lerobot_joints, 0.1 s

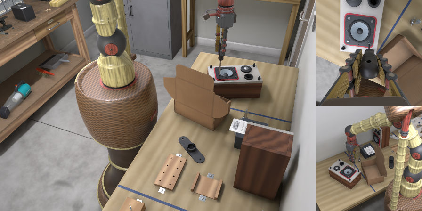R joints -30 -2 29 100 -1 53 -1, 452 241 269, 0 -2 -100, 53 -85 1, 29. Torso joints 290. Base. Camera 692 -876 935, -35 66 -66, 91 41 -7
{"j1.pos": -30.1, "j2.pos": -1.7, "j3.pos": 28.7, "j4.pos": 100.4, "j5.pos": -0.9, "j6.pos": 53.0, "j7.pos": -1.0, "grip.pos": 22, "t1.pos": 289.8, "forward.pos": 0.0, "left.pos": 0.0, "turn_left.pos": 0.0}

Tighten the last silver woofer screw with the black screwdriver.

{"j1.pos": -30.0, "j2.pos": -1.3, "j3.pos": 29.2, "j4.pos": 100.5, "j5.pos": -0.4, "j6.pos": 52.4, "j7.pos": 29.5, "grip.pos": 16, "t1.pos": 289.4, "forward.pos": 0.0, "left.pos": -0.1, "turn_left.pos": 0.0}
